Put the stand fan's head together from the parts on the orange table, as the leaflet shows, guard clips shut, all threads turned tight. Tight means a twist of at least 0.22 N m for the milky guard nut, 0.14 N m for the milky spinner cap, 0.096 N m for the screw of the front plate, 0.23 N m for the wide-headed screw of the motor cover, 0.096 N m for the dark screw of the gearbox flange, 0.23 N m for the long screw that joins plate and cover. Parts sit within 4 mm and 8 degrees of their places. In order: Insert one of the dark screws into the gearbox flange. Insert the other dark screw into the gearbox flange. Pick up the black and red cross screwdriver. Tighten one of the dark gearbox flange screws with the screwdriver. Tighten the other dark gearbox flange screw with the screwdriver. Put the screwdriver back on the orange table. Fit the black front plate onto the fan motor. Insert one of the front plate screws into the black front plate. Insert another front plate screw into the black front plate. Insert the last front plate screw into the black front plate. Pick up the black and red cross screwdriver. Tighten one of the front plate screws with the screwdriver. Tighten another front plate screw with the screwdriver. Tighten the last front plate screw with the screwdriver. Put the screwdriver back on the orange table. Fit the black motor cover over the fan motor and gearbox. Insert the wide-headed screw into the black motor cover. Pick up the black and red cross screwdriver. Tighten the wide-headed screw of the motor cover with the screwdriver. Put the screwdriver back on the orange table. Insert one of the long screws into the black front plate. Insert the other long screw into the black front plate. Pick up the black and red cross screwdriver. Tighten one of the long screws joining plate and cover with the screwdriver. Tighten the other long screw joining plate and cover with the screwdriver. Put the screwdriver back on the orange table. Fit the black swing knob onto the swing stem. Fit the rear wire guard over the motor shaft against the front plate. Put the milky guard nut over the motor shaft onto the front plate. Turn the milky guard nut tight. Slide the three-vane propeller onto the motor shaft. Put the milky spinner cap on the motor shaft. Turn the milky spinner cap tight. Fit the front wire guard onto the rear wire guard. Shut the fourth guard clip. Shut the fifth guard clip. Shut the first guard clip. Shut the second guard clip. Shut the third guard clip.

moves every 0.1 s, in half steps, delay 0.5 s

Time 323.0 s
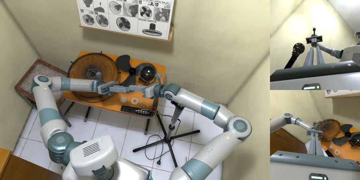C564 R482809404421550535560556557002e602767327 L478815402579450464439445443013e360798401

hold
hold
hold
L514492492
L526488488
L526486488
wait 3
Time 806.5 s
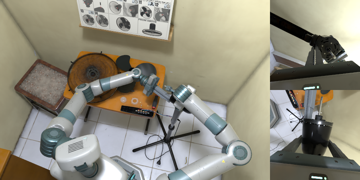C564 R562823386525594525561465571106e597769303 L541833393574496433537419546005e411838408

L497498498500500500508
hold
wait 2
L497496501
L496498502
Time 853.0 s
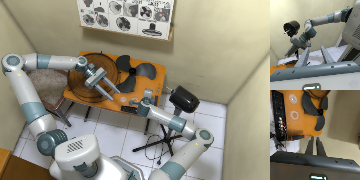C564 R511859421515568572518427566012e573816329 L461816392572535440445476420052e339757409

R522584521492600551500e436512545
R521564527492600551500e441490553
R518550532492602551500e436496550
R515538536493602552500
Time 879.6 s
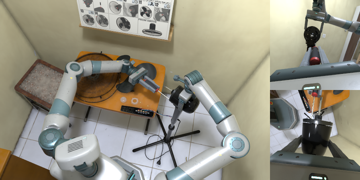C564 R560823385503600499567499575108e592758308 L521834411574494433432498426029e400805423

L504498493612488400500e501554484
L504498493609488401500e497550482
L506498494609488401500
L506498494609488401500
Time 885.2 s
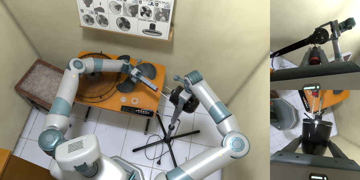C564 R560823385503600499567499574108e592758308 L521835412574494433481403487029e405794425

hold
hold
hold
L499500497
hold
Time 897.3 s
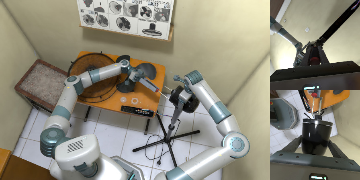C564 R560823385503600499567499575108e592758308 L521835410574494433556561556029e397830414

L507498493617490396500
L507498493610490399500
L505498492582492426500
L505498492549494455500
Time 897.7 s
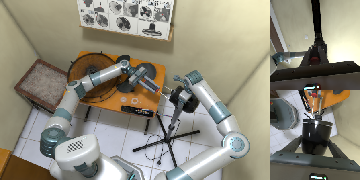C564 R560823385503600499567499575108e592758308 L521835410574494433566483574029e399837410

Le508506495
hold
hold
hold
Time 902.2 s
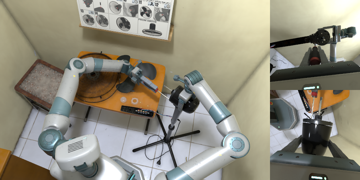C564 R560823385503600499567499574108e592758308 L520835411574494433507402517029e407791425

L500498496
L503498495
L506496490
L510496487
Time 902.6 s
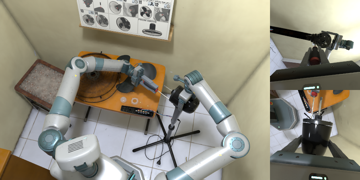C564 R560823385503600499567499574108e592758308 L520835411574494433519407530029e407790425

hold
hold
hold
L507496493535498470500
L507496493569494439500e492526497
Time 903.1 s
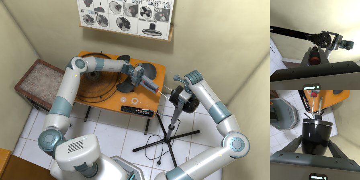C564 R560823385503600499567499574108e592758308 L521835410574494433519407530029e408790425

L507498493597492412500e490538496
L505498492609490401500
L505498492614490397500
L505498492617490396500
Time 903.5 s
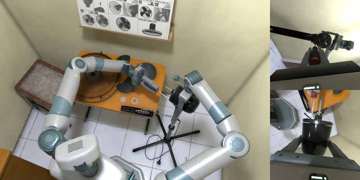C564 R560823385503600499567499574108e592758308 L521835410574494433519406530029e408791425

L505496492617490396500
L505496492617488396500
L505498492617488396500e485550490
L507498493617488396500e490548489
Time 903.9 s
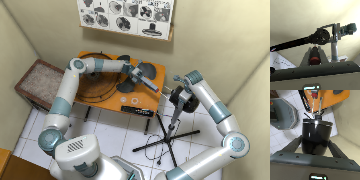C564 R560823385503600499567499575108e592758308 L521835410574494433476405482029e404796425

L507498493617490396500
L507498493617490396500
L507498493617488396500
L505498492617488396500
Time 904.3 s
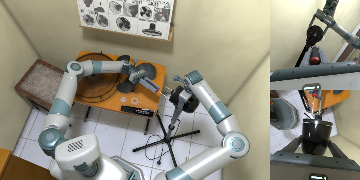C564 R560823385503600499567499575108e592758308 L521835410574494433437458435029e400804424

L505498492617488396500
L507498493617488396500e499550483
L507498493617488396500
L507498493617488396500
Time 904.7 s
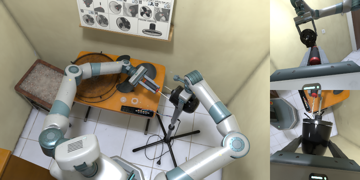C564 R560823385503600499567499575108e592758308 L521835410574494433439538430029e398811422

L507498493617488396500
L507498493617488396500
L507498493617488396500
L507498493615488395500e513550475
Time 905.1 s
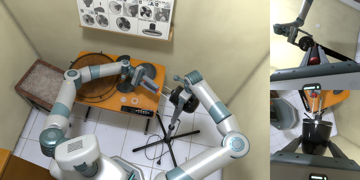C564 R560823385503600499567499575108e592758308 L521835410574494433482594471029e397819419

L507498493615488395500
L507498493615488395500
L507498493618488394500
L507498493618488394500
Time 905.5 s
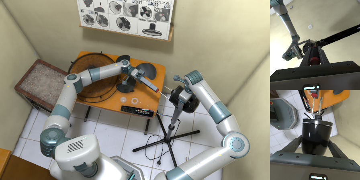C564 R560823385503600499567499575108e592758308 L521835410574494433536588531029e397827416

L507498493618488394500
L507498493617490396500e524540473
L507498493615490395500e526536474
L507498493609490401500e526534474
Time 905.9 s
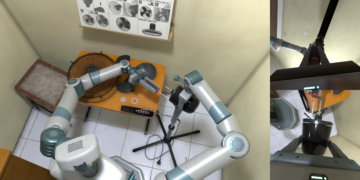C564 R560823385503600499567499575108e592758308 L521835410574494433566524571029e398834412

L505498492582492426500
hold
hold
L505498492510498492500
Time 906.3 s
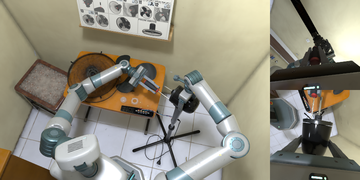C564 R560823385503600499567499575108e592758308 L521835410574494433553444564029e401840408

hold
hold
hold
L498498499
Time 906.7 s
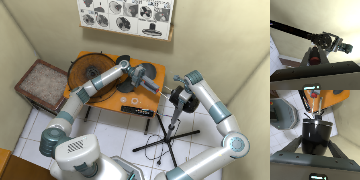C564 R560823385503600499567499575108e592758308 L522835410574494433523409534029e402844406

L493498503495500504500
L492498505468504529500
L492498505432506559500
L495496504406508583500
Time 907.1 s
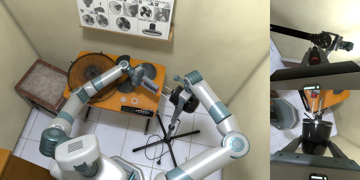C564 R560823385503600499567499575108e592758308 L521835410574493433521408533029e402844405

L497498501393510596500
L498498499388510600500e488458528
L498498499387510602500
L497498501387510602500
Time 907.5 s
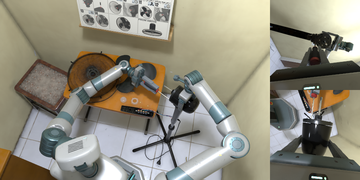C564 R560823385503600499567499574108e592758308 L521835410574493433533417544029e401843406

L498498499387510602500
L498498499387510602500
L498498499387510602500e494452525
L500496500387510602500
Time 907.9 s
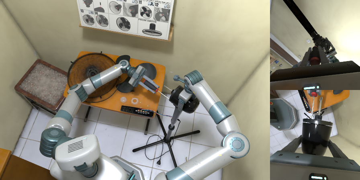C564 R560823385503600499567499574108e592758308 L521835411574493433563471572029e399837410

L500498500387510602500
L500498500386510603500
L498500499386510603500
L498498499386510603500e504452519
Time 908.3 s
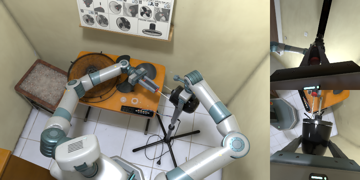C564 R560823385503600499567499574108e592758308 L521835411574493433560550562029e397830414

L498498499387510602500
L498498499387510602500
L498498499387510602500e513448517
L498498499387510602500
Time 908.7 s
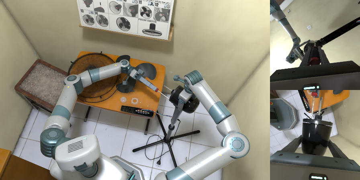C564 R560823385503600499567499574108e592758308 L521835411574493433519598511029e396823418

L498498499387510602500
L498498499387510602500
L498498499387510602500
L499500497386510603500e528450512
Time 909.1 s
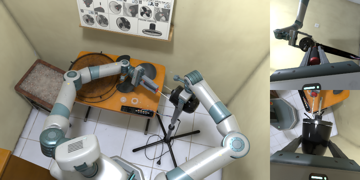C564 R560823385503600499567499574108e592758308 L521835411574493433465581453029e397815421

L499498497386510603500
L499498497387510602500
L498498499387510602500
L498498499385510601500
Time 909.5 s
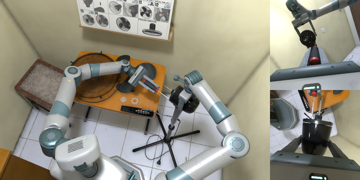C564 R560823385503600499567499574108e592758308 L521835411574493433434511426029e398808423

L498498499385510601500e537458504
L498498499385510601500
L499496497393510596500
L499498497421508571500
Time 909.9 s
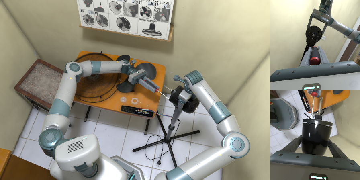C564 R560823385503600499567499574108e592758308 L521835411574494433447434447029e401800424

hold
L498498499479502518500
hold
hold
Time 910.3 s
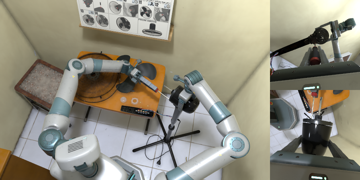C564 R560823385503600499567499574108e592758308 L521835411574493433494400503029e406793425

hold
L502498497
L503498495
L508498491
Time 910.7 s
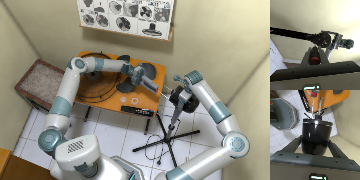C564 R560823385503600499567499574108e592758308 L521835411574493433518406530029e407791425

L509498489
L509498489
hold
hold
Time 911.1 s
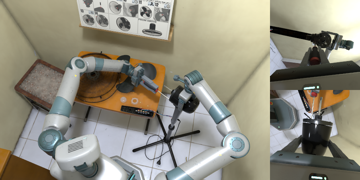C564 R560823385503600499567499574108e592758308 L521835411574493433519407530029e407791425

hold
L505498492535496470500
L505498492571494438500
L505498492599490413500e485536498
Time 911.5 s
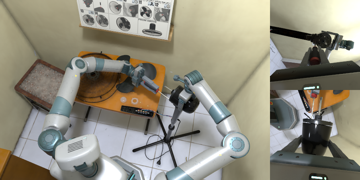C564 R560823385503600499567499574108e592758308 L521835410574493433519407530029e408791425

L507498493610490403500
L507498493615490399500
L507498493616490398500
L507498493616488398500
L508498491616488398500
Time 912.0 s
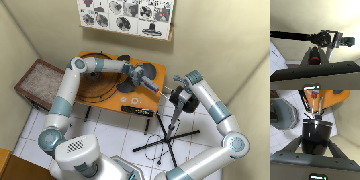C564 R560823385503600499567499575108e592758308 L521835410574493433501401511029e406794425

L508498491616488398500e487548490
L507498493617488396500e490546489
L507498493617488396500
L507498493617488396500
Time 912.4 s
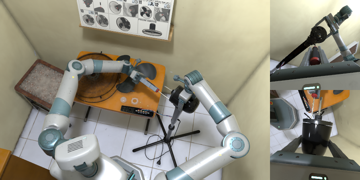C564 R560823385503600499567499575108e592758308 L522835410574493433451426454029e402801424

L507498493617488396500
L507498493617488396500
L507498493617488396500
L507498493617488396500e500552481
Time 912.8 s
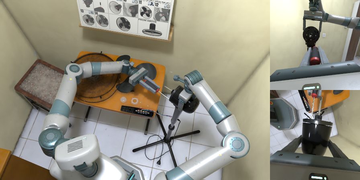C564 R560823385503600499567499575108e592758308 L522835410574493433433498426029e399808423

L507498493617488396500e503550480
L507498493617488396500e504550479
L507498493617488396500e507552478
L507498493618488394500e508552476
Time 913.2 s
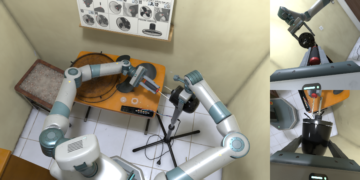C564 R560823385503600499567499575108e592758308 L522835410574494433457573446029e398816420

L507498493618488394500
L507498493617488396500
L507498493617488396500
L507498493615488395500
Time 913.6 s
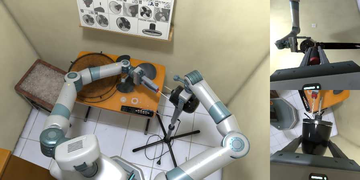C564 R560823385503600499567499575108e592758308 L522835410574494433510599502029e397823417

L505498492615488395500e518546471
L505498492615488395500
L505498492617488396500
L507498493617488396500
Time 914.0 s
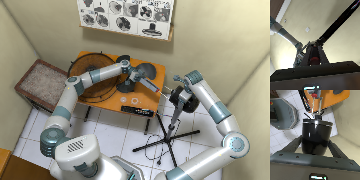C564 R560823385503600499567499575108e592758308 L522835410574494433556561556029e398831414

L507498493617490396500
L507498493612490400500
L507498493582492426500
L505498492549494455500
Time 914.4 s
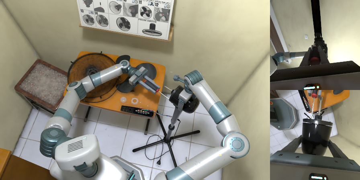C564 R560823385503600499567499575108e592758308 L522835410574494433565482574029e399838410

hold
hold
L507498493
hold
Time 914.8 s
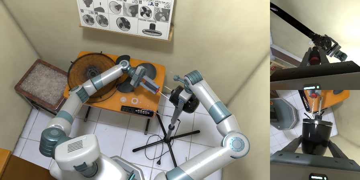C564 R560823385503600499567499575108e592758308 L522835410574494433529413540029e403843405

hold
L497498501
L491498506497500505500
L489498507468502529500e488482516
